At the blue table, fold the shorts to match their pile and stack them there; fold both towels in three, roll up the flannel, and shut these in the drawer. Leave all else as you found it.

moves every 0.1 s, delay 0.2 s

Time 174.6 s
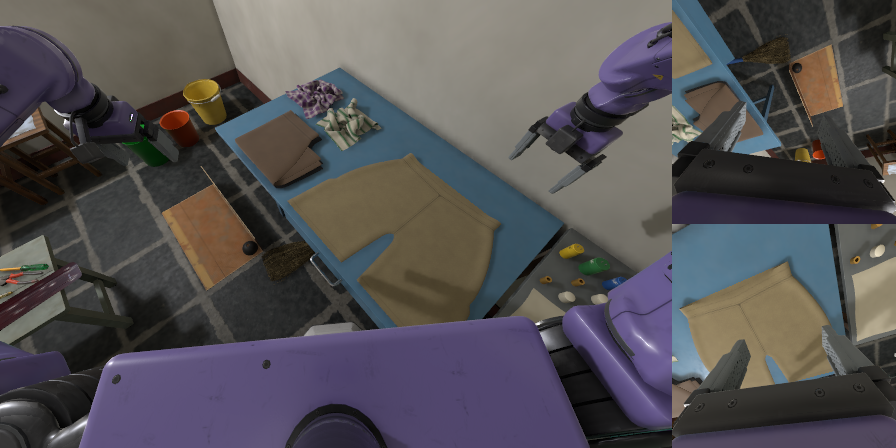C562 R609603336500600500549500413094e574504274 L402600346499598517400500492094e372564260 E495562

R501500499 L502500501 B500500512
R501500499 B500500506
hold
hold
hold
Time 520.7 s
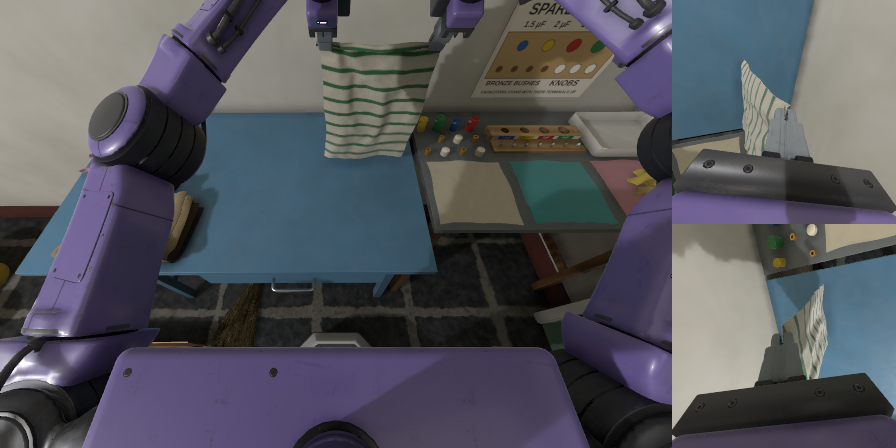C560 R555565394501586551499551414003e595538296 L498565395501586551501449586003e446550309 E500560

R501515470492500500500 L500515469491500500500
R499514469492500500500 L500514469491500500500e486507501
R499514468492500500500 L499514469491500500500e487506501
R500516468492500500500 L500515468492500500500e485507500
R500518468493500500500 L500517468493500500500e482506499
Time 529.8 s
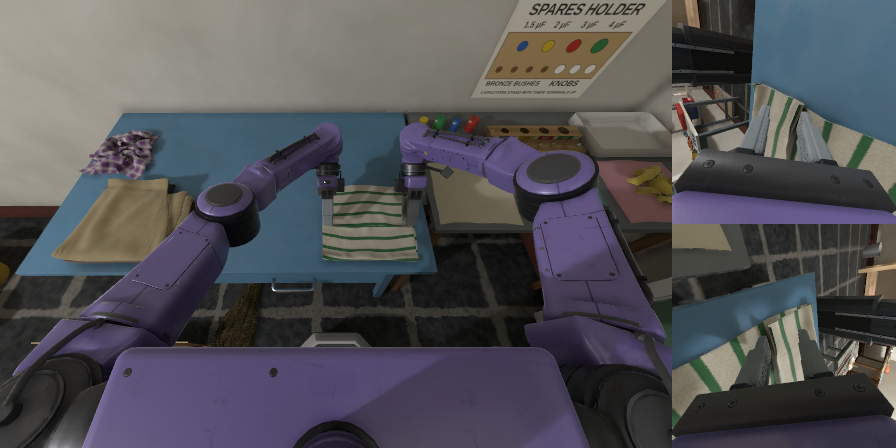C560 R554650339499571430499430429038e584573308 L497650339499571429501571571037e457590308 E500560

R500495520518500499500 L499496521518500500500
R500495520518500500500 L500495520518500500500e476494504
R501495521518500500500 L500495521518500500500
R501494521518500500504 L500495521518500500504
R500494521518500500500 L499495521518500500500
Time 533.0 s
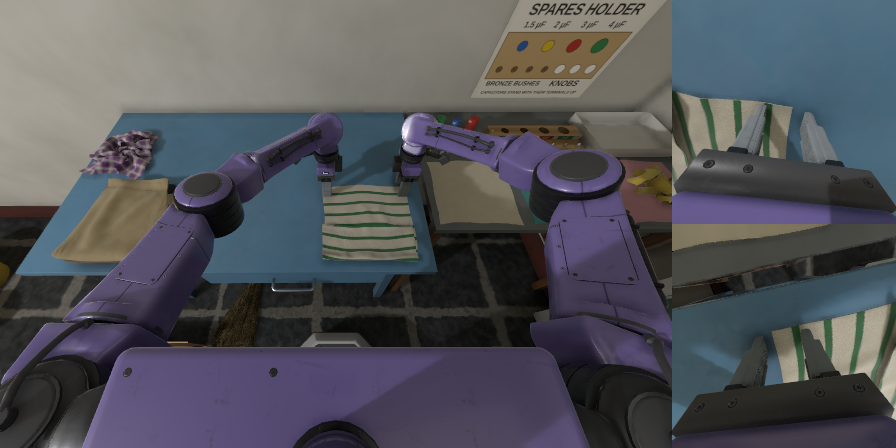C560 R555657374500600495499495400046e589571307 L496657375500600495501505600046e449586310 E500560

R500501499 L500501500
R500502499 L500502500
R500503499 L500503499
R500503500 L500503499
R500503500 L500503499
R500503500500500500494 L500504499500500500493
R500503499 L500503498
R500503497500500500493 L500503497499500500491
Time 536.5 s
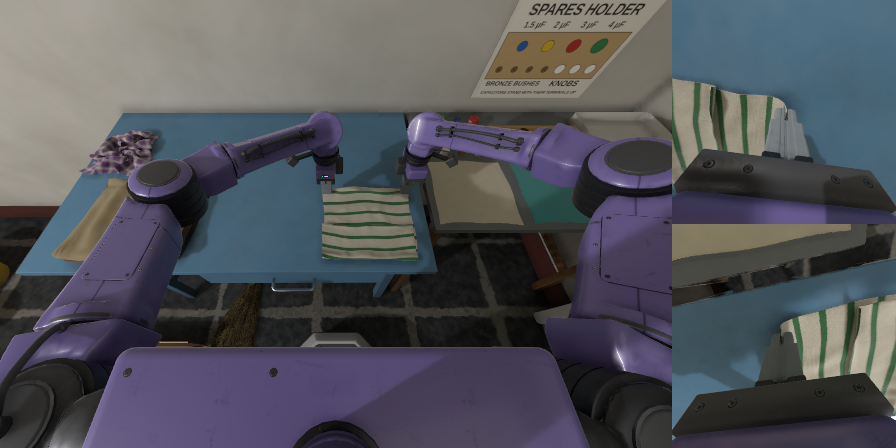C560 R555648365500600498499498400003e598562302 L496648366500600498501502600003e435579312 E500560

R499483479507500500500e523489482 L500483479507500500500
R499484478508500500500 L500484477508500500500
R499484478507500500500 L500484478508500500500
R500485478507500500500 L500485478507500500500
R500489478507500500500 L500489478506500500500
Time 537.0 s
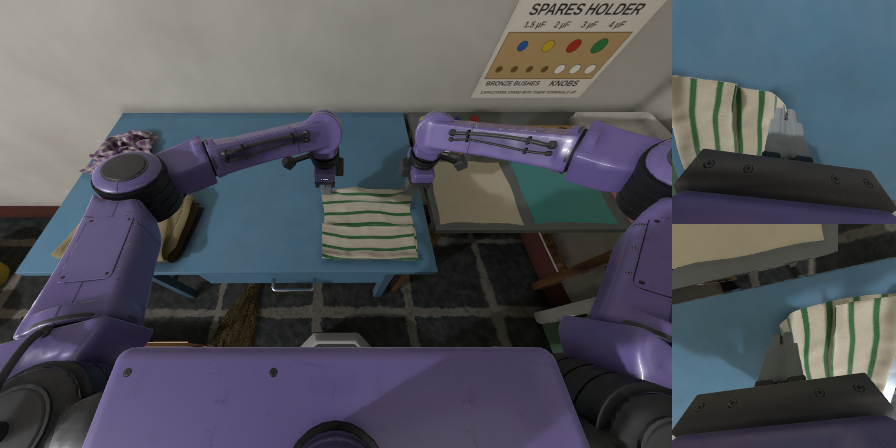C560 R555641358500600507499507400003e607556296 L496641359500600507501493600003e426575311 E500560

R500494477506500500500 L500494477506500500500
R500497478506500500500 L500498477506500500500e488497497
R500499478506500500500 L500499478506500500500
R500499478506500500500 L499499478506500500500
R500500477506500500500 L499499478506500500500
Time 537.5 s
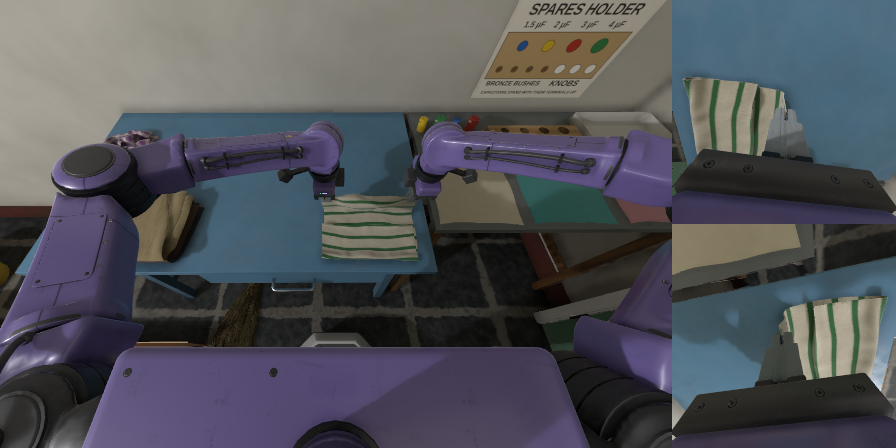C560 R554636350500599516499516401003e614552288 L496636350500599516501484599003e419570309 E500560

R500502478506500500500e513505486 L500502478506500500500
R500505479506500500500 L501505479506500500500
R500508480506500500500 L500508480506500500500
R500509480506499500500 L500508480507500500500e497504499
R499509480507500500500 L500508480507500500500
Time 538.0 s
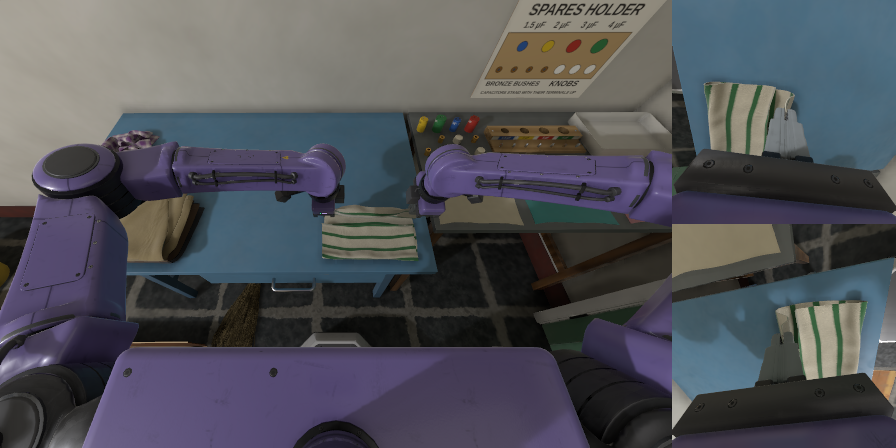C560 R554637339500597526499526403003e619553282 L496637340501597526501474597003e415569308 E500560

R499509480507500500500 L500509479507500500500
R500513479507500500500 L500513479507500500500
R501517479507500500500 L500517479507500500500
R501520479507500500500e507517493 L500520479507500500500
R500520480507500500500 L500521480506500500500
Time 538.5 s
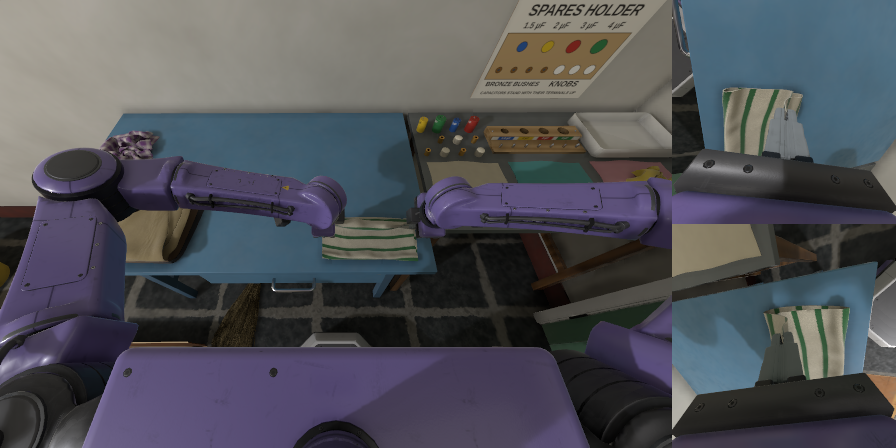C560 R554641331500594535499535406003e623556278 L496641332501593536501464593003e414570307 E500560

R499520483506500500500 L500520483505500500500
R499518486505500500500 L499519486504500500500e504512501
R500518489504500500500 L499518489504500500500e506512501
R500516490503500500500 L500517490504500500500e504512501
R500511493 L500512493e505508501
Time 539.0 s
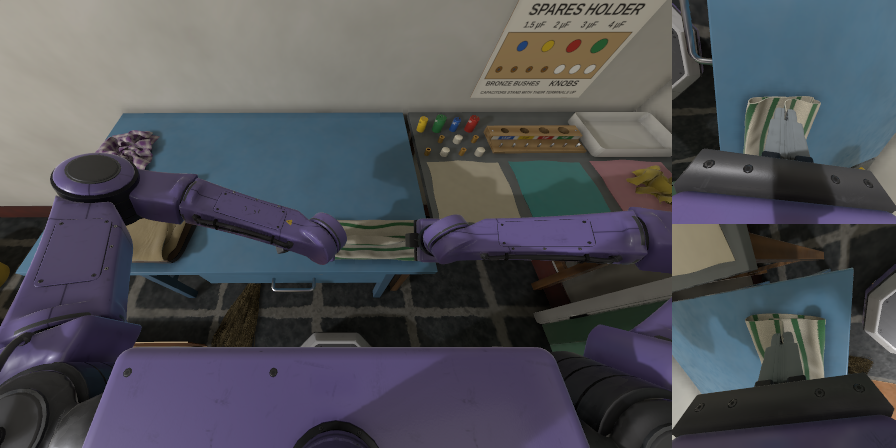C560 R554649323500590544499544410003e625562276 L496649324501590543501457590003e416574308 E500560

R500506496 Le502505500
hold
R500500500
hold
hold
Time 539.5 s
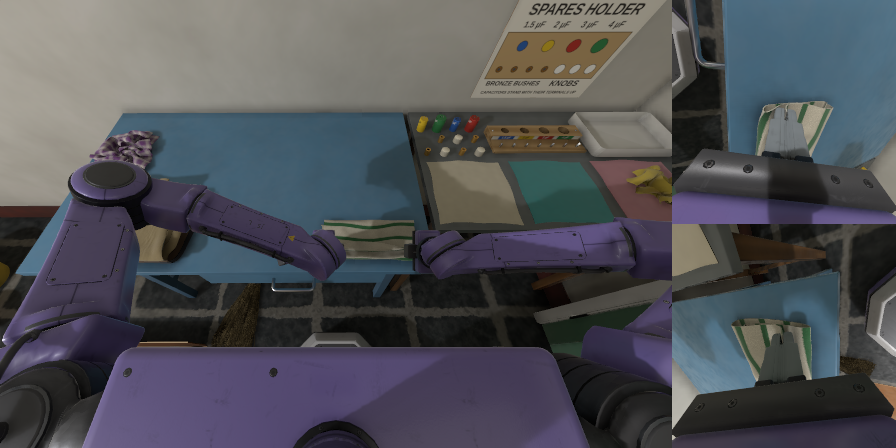C560 R554654320500589546499546411003e625565277 L496654321501589547501453589003e417577308 E500560

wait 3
R500498503501500500512 L500498502500500500511
R499496506501500500526 L500496505500500500525
R499495508 L500495508
R499495507500500499500 L500495507
R499496500495500499500 L500496500496500500500
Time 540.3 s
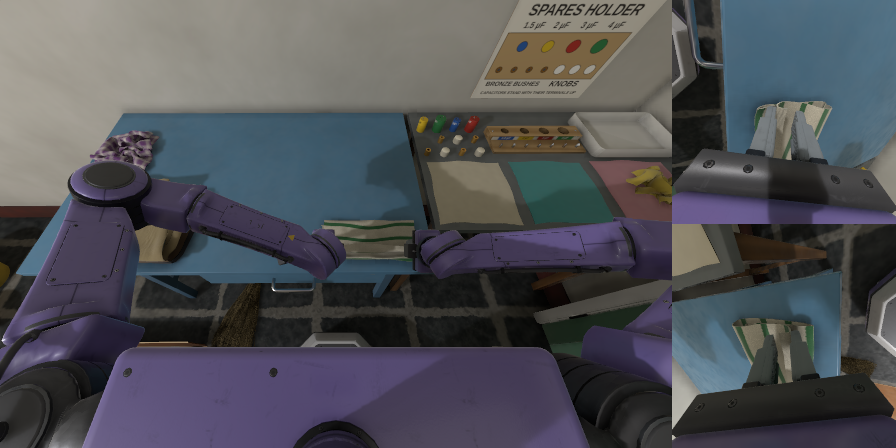C560 R554654321500588547499547412029e625565277 L496654322501589546501454589028e417577308 E500560

R500497491491500500500 L500497491491500500500
R500498485487500500500 L500498485487500500500
R500498482486500500500 L500498482485500500503e496501498
R499499479484500500500 L501499479484501500500
R499500478483500500500e501495499 L500500477483501500500
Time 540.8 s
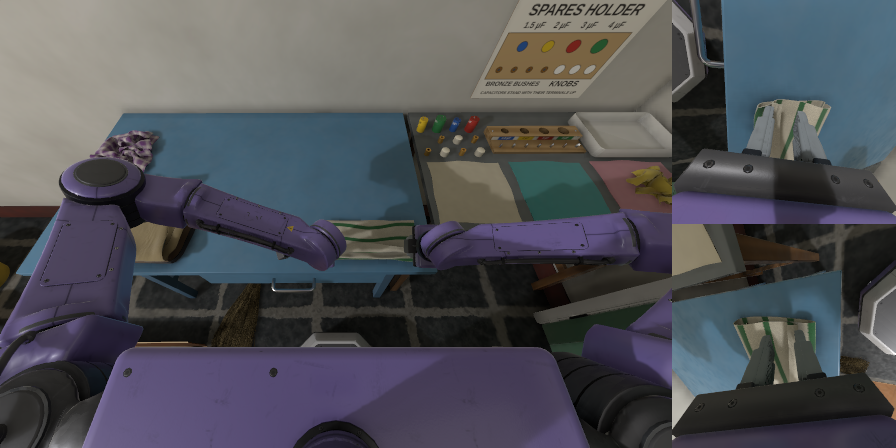C560 R554652320501592540499540408029e625562277 L496652321500592539501461592028e416575308 E500560

R500501476482500500500 L500501476483500500500
R500499477483500500507 L499499477483500501505
R500490484486500500500 L500490484486500501500
R500480492490500500511 L500479492489500500505
R500471499492500500500e501491495 L500471499493500500500e496486499
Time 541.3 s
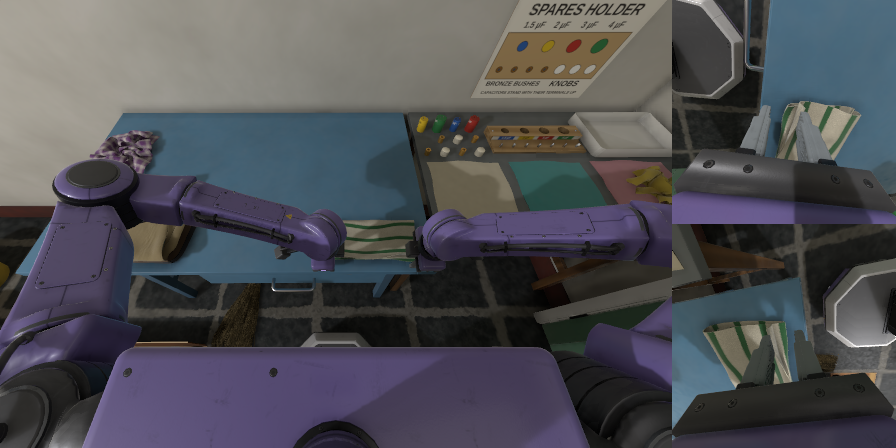C560 R554652311501599516499516401030e624559277 L496652311500599516501484599036e415575308 E500560

R500469501493500500505e502488493 L500469502494500500505
R500469502494500500500 L500469502494500500500
R500471502495500500500 L500471502494500500500
R500479502496500500500 L500479502
hold
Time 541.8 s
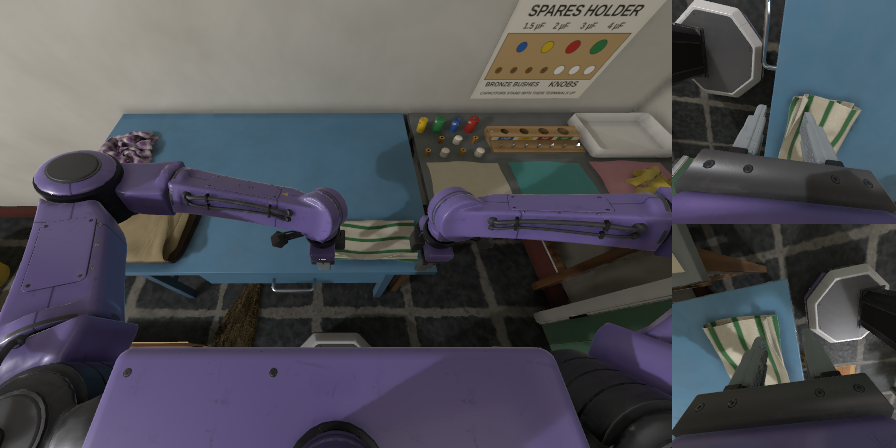C560 R554641309500600504499504400046e625555275 L496641310500600504501496600046e413570307 E500560

R500497500
L500500500
hold
R499500501 L497499501
R497497506 L483494508
R495493513 L467489516
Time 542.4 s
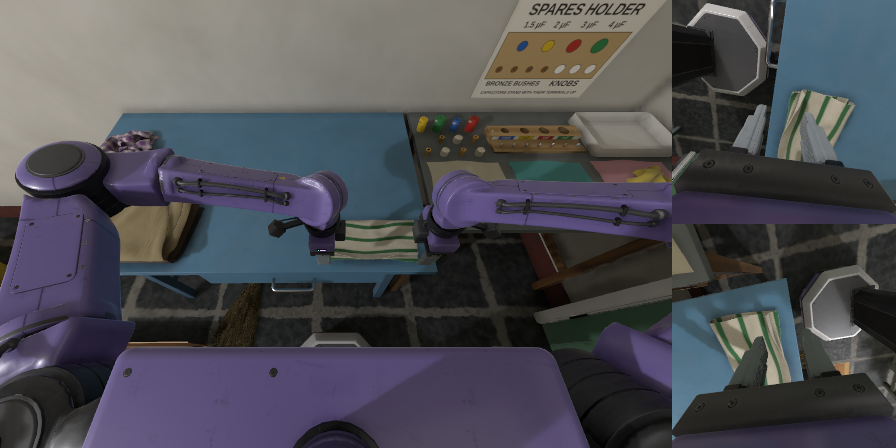C560 R554636309500600500499500400046e624552274 L496636310500600500502500600046e413567307 E500560

R493490518 L454485523e457495477
R492488519 L449483524e458497474
R492488519 L448483524e460498472
R493488519 L449482524e465497472
R493489519 L450483525e468498472
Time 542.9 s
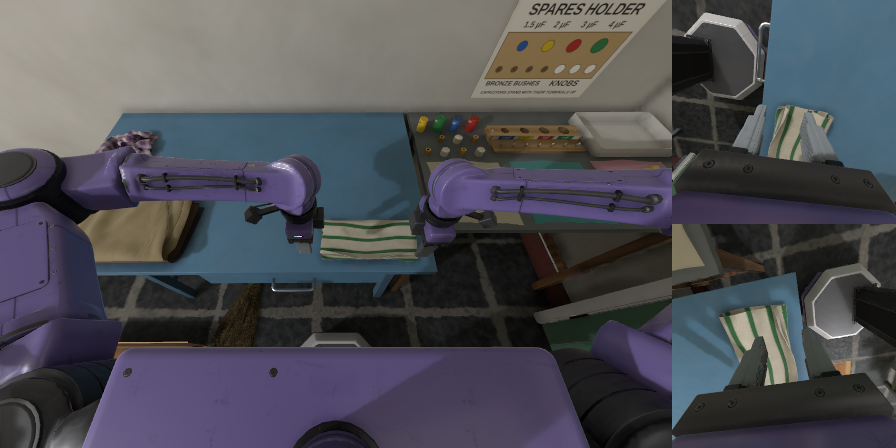C560 R552633314500600500499500400046e622550277 L483631317500600500501500600046e401565300 E500560

R492489519 L450483525e472499473
R492489519 L449483524e473499472
R491489519 L448484524e478498474
R489492516 L448488521500501501500e479501474
R485495513 L447492518501502502500e481503474
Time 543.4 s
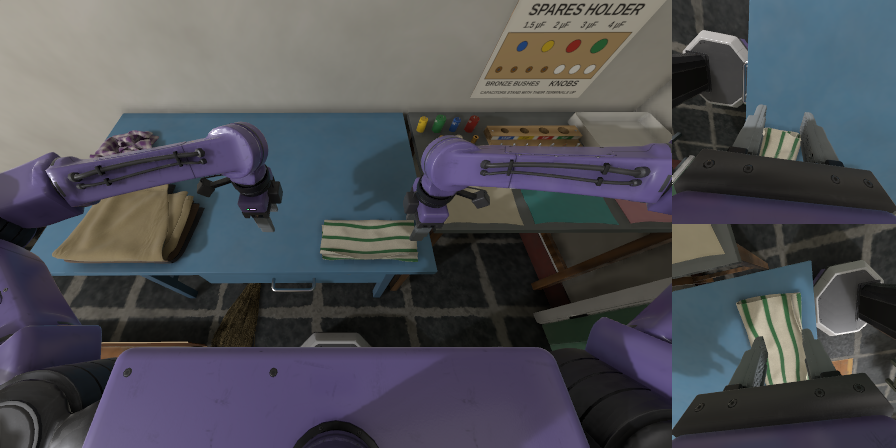C560 R549628323500600500499500400046e617547282 L461624327500600500502500600046e387565288 E500560

R482497510 L447496516502504503500e482504474
R480498510 L445498515503504503500e484506475
R480497509 L445498515503505503500
R480497510 L445497515503505503500
R481498509 L446498515503505503500
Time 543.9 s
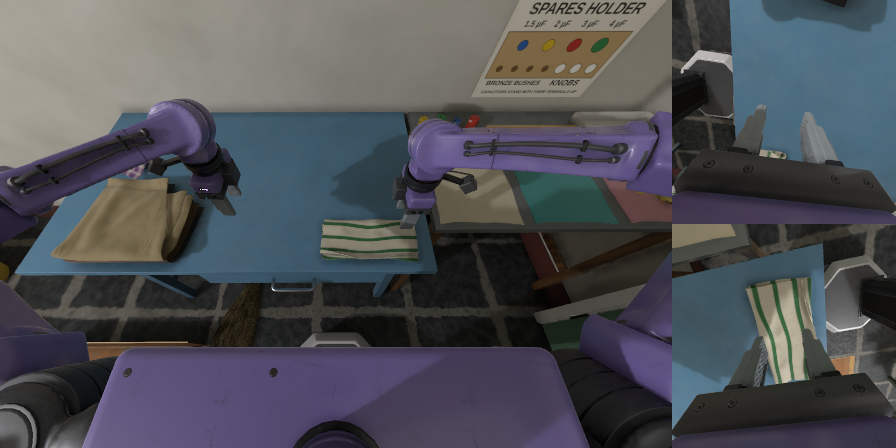C560 R543625328500600500499500400046e611544287 L439620335498600502505498600046e378565277 E500560

R481497510e484500512 L447497515503505502500
R481497510 L446497515503504502500
R481497510 L446497515503504502500
R481498509 L446497515503504503500
R482498509 L449498514503505503500
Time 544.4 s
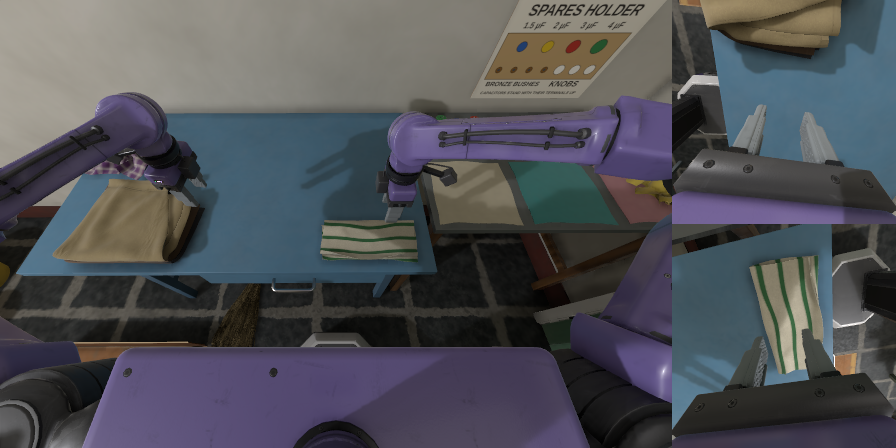C560 R534625333500600500499500400046e603543293 L416620342496600506513494599046e373568268 E500560

R487498506 L464498510
R493499503 L481499505
hold
hold
hold
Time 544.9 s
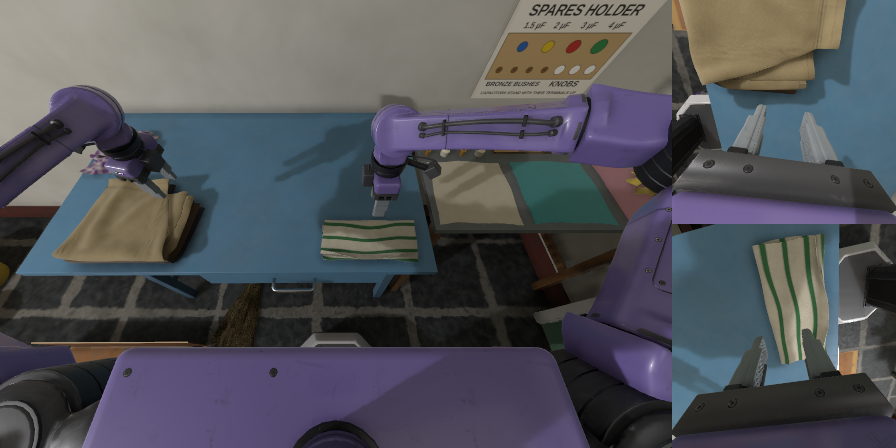C560 R528624336500600500499500400046e597542297 L397619347493599510518492598046e372568263 E500560

hold
hold
B500500504
B500500514
B500500530
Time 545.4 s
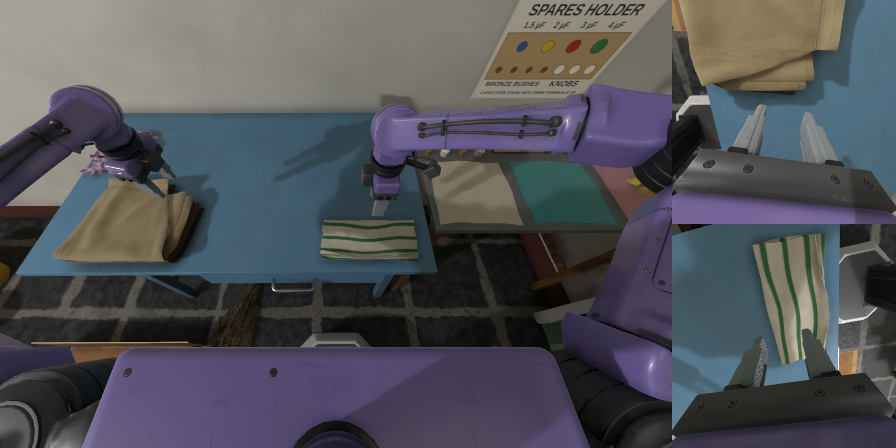C560 R528624336500600500499500400046e597542297 L397619347493599510518491598046e372568263 E500560

R498500500 L498500499 B500500547
B500500561
B500500571
L499500499 B500500576
B500500578
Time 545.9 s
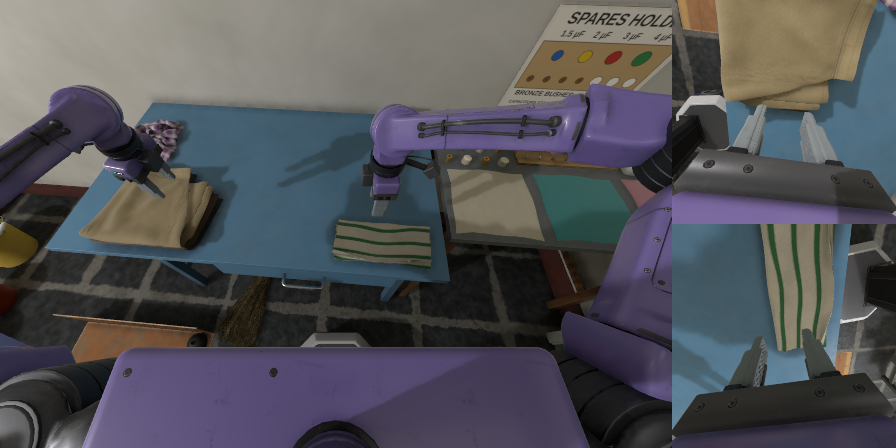C560 R527624336500600500499500400046e596542297 L397619347493599510518492598046e371568263 E500560

R500499500500499500500 L500499499 B500500577
B500500572
B500500563
R501500499 L501500500 B500500549
B500500534
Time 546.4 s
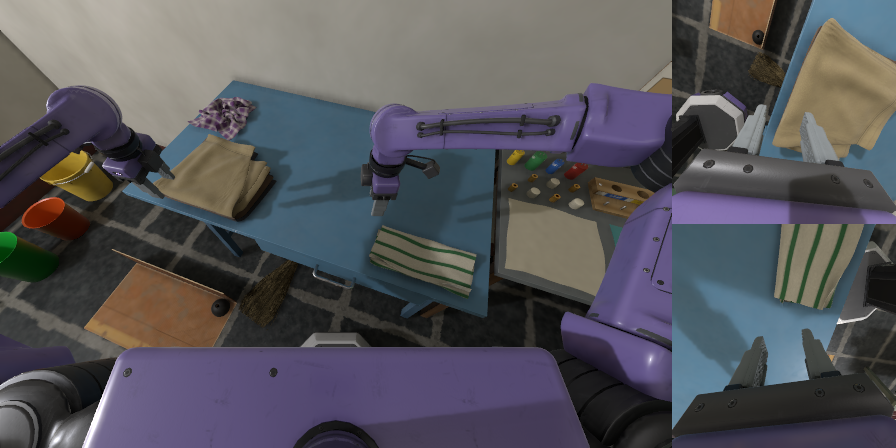C560 R527624336500600500500500400046e596542297 L397619347493599510518491598046e371568263 E500560

L503499501 B500500518
R502500500500501500500 B505500506
R502500500 L502500502 B516500499
L501501502 B531500499
B546500499
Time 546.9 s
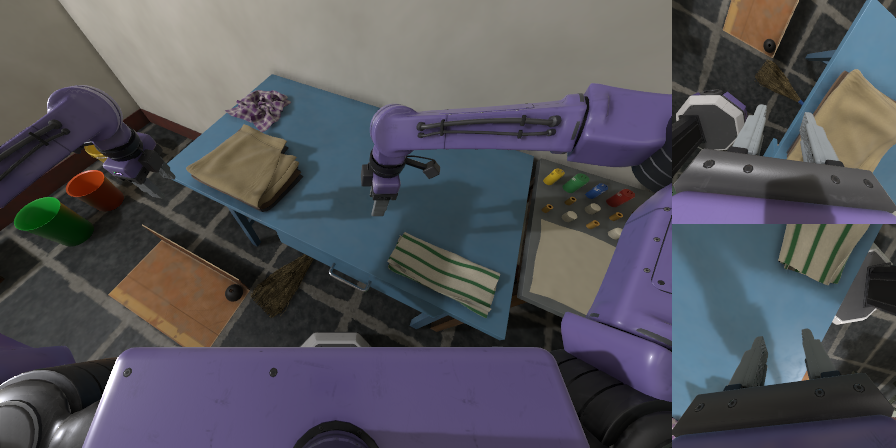C560 R527624336500600500500500400046e597542297 L397619347493599510518491598046e372568263 E500560

R500503505 B557500500
B564500500
B566500500
B565500500
B559500500
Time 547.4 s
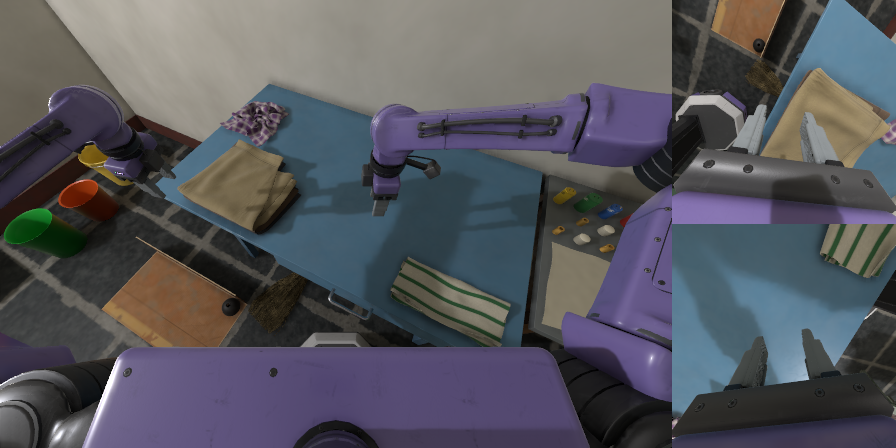C560 R528624336500600500499500400046e597542297 L397619347493599510518491598046e372568263 E500560

B550500500
B537500500
B522500500
B508500497
B500500486
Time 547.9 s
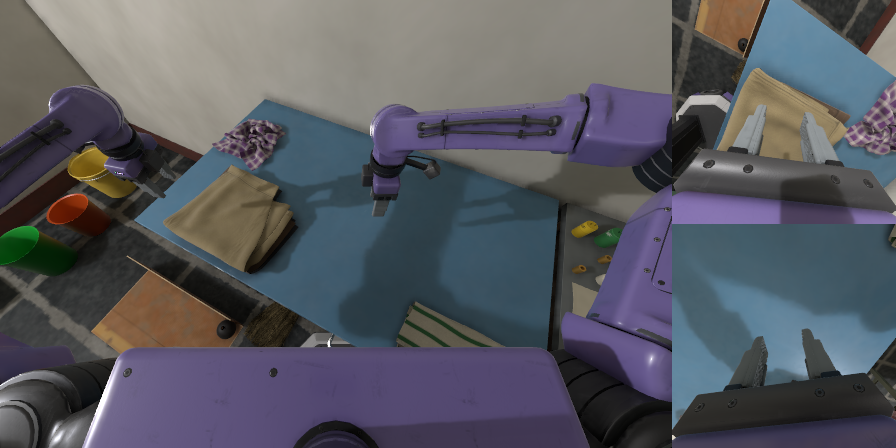C560 R528624335500600499499499400046e597542295 L397619347493599509518492598046e372568262 E500560

B498500468
L502499500 B499500450
R503501502 L503500503 B500500436
B501500428
L502499501 B501500425
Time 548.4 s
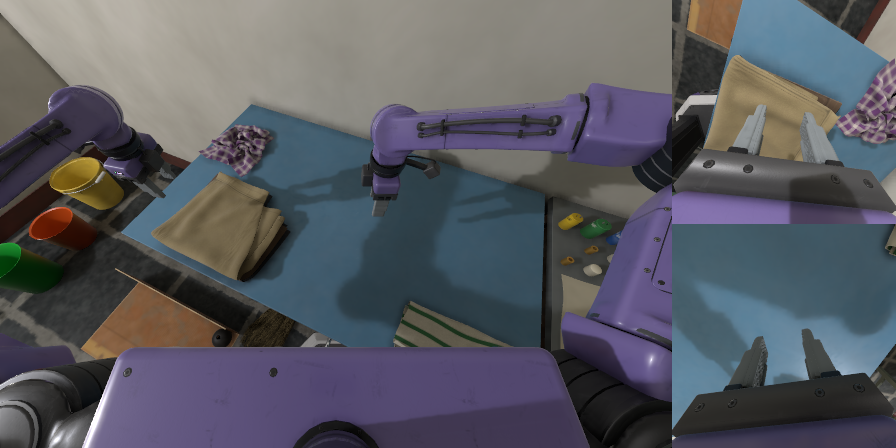C560 R528624336501600500499500400046e597542298 L397619348493599510518491598046e372568264 E500560

R501499498 B500500428
B500500436
B500500449
R499500500 B500500465
R498500501 L498501500 B500500483
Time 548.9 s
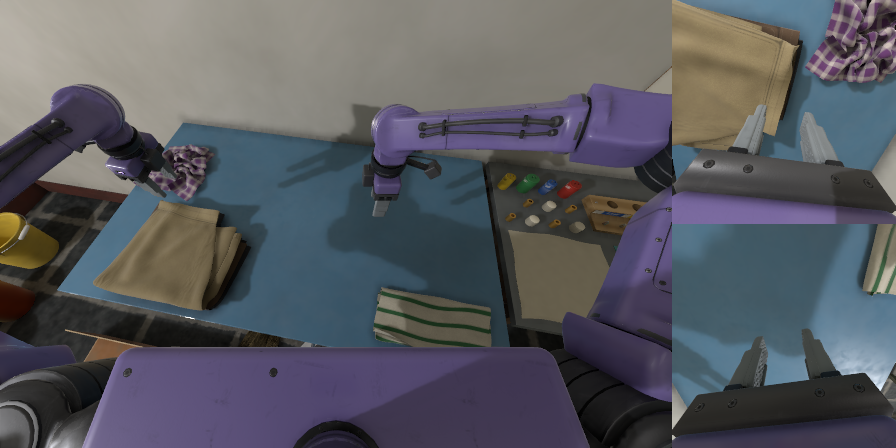C560 R528624336500600500499500400046e597542297 L397619348493599510518492598046e371568264 E500560

hold
L497500498
R499500500
hold
hold
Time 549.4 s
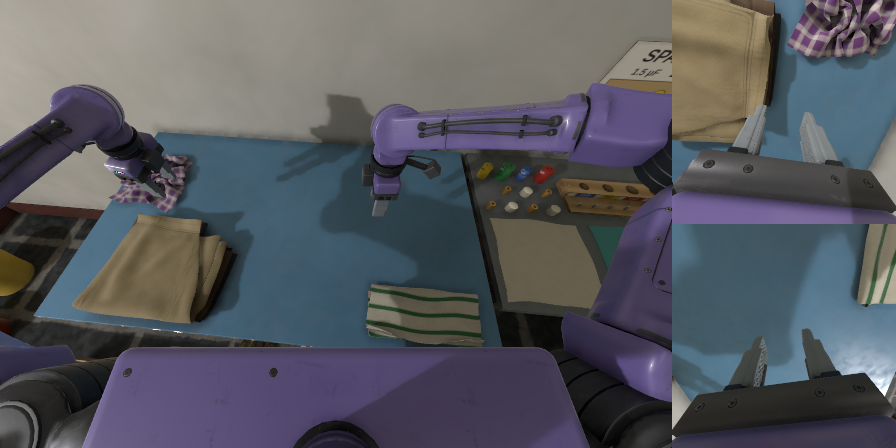C560 R528624336500600500499500400046e597542297 L397619348493599510518492598046e372568264 E500560

R500500500
hold
hold
L486510507499505500500
R501500500 L472519514498509499500
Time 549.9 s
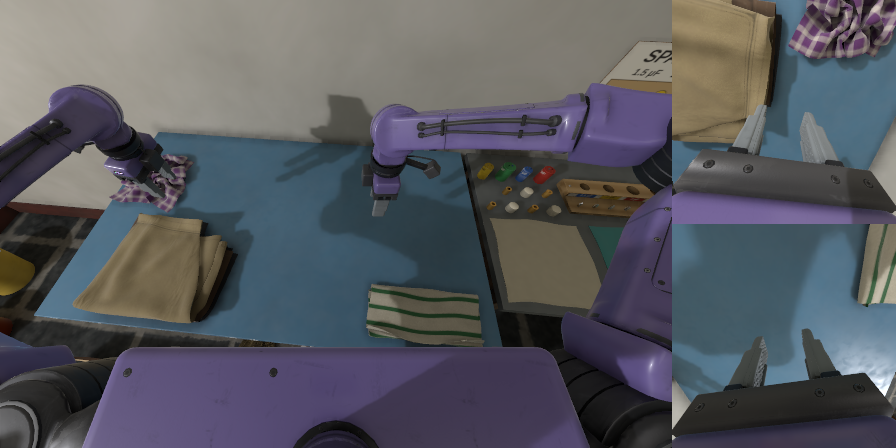C560 R528624336500600500499500400046e597542297 L397619347493599510518491598046e371568263 E500560

L460528520498513499500
L457530521498514498500
L457530521498514499500
L459528519498513499500
L471519514499509500500
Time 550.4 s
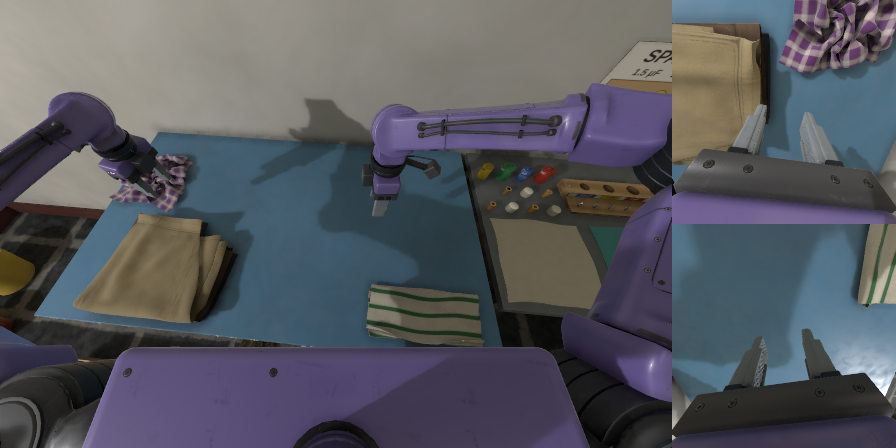C560 R528624336500600500499500400046e597542297 L386626353496600508530494595046e373569266 E500560

hold
hold
L500500500
hold
L500502500500501500500
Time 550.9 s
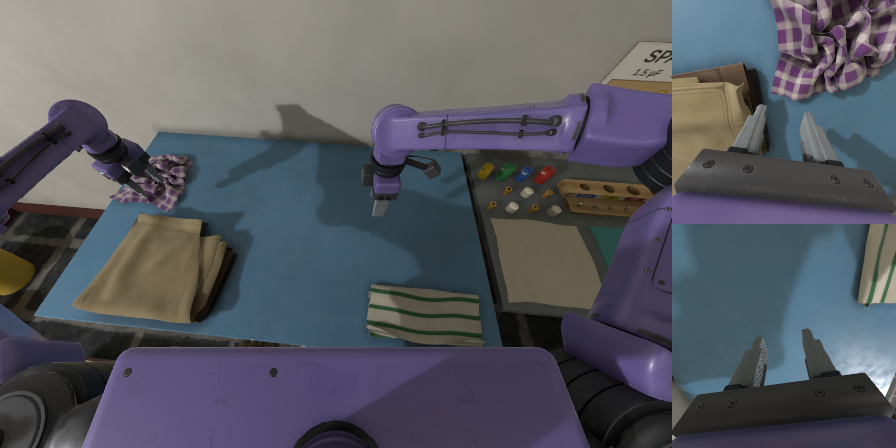C560 R528624336500600500499500400046e597542297 L375634358498600506541495591046e375571271 E500560

L496512502500504499500
L493524504499508497496
L491534505499511496500
L490536505498512496500
L493529503e506513510
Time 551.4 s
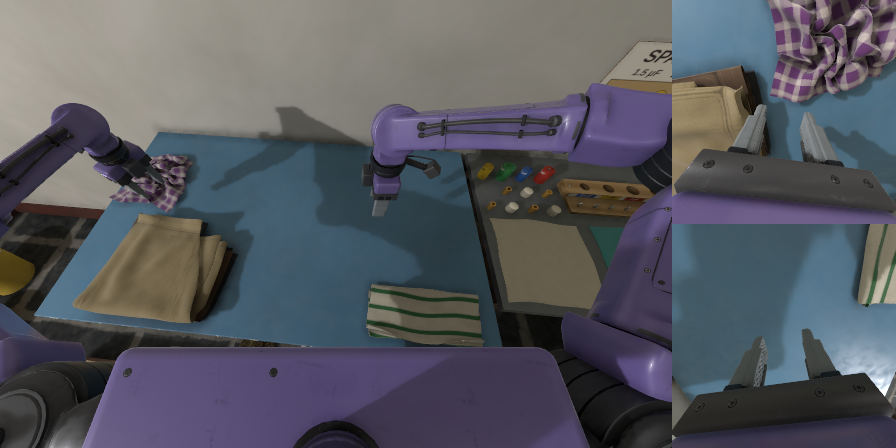C560 R528624336500600500499500400046e597542297 L374637359499600506544495589043e375572272 E500560

L496521500500504499500
L499516498
L499514497
L500514498
L500514499
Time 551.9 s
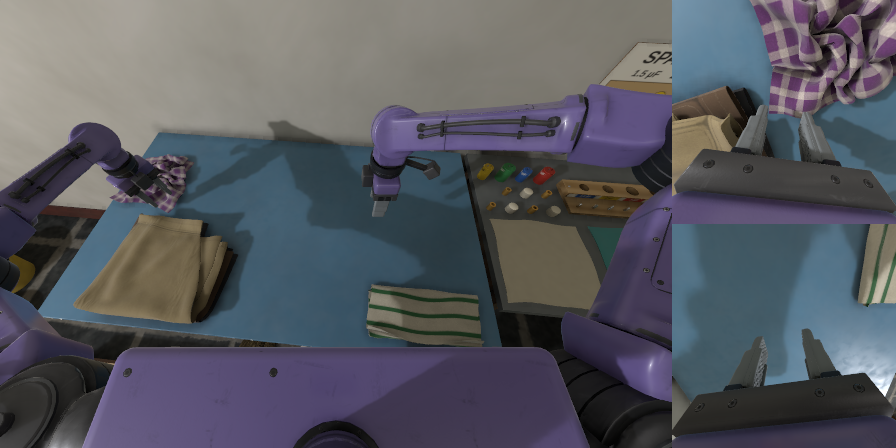C560 R528625336500600500499500400046e597542297 L372649360503600505554494584042e377577275 E500560

L500513499
L500512499
L500511499
L500510500
L500507500
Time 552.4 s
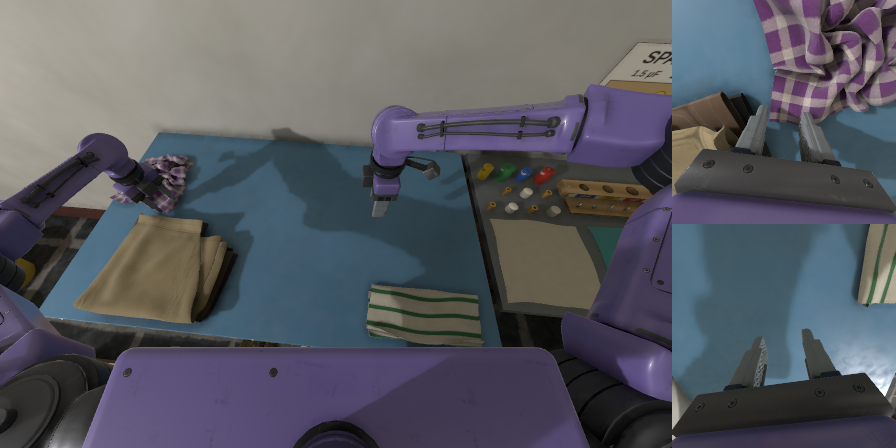C560 R528625336500600500499500400046e597542297 L372655359503600505554494584042e378578276 E500560

hold
hold
hold
L500500500
L501501500
L501502500
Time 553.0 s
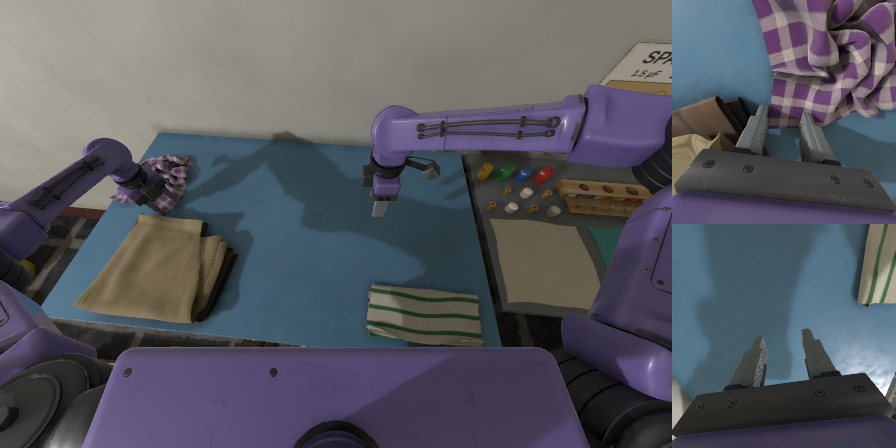C560 R528625336500600500499500400046e597542297 L372658359503600505554494584042e378579276 E500560

L501503500
L500503500
L500503500
L500503501500500500490
L500503502500500500490
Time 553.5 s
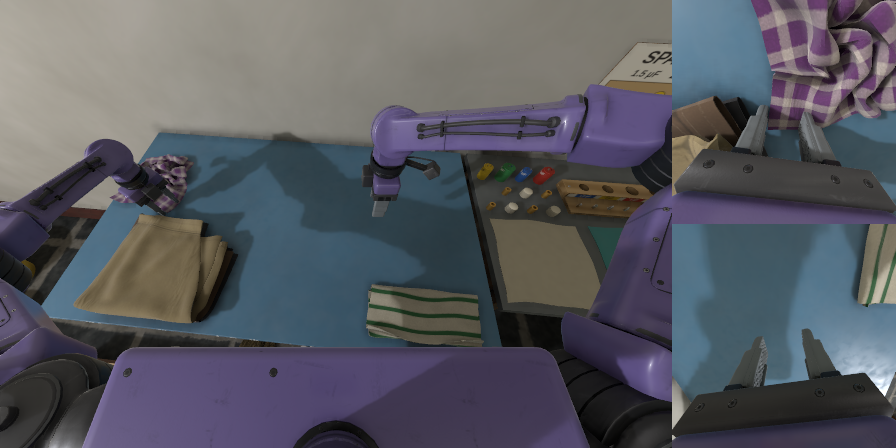C560 R528624336500600500499500400046e597542297 L372659359503600505554494584042e378579277 E500560

L502503504500500500494
L503502505
L503502506500500500490
L504502506
L502502504501500500496
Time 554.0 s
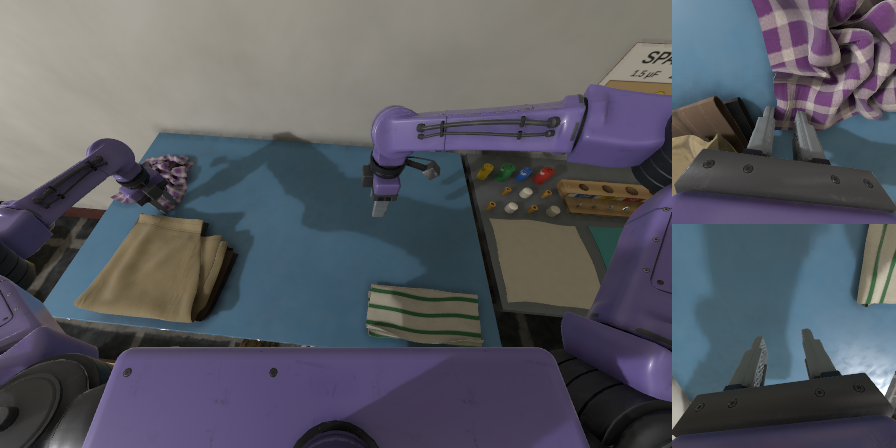C560 R528624336500600500499500400046e597542297 L372659360502600504554495584017e379579278 E500560

L503502504
L502502504500500500495
L502502504
L502503503500500500495
L502503504
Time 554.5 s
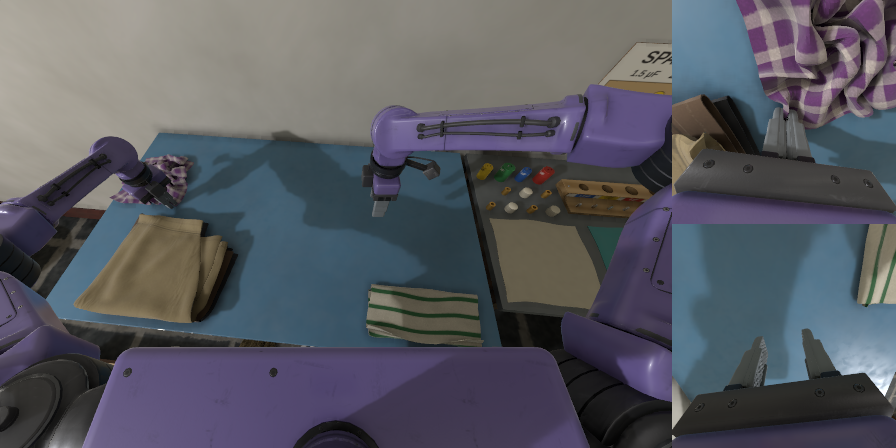C560 R528624336500600500499500400046e597542297 L373659362503600505554495584005e380580279 E500560

L503503504
L502502503
hold
hold
L500503500
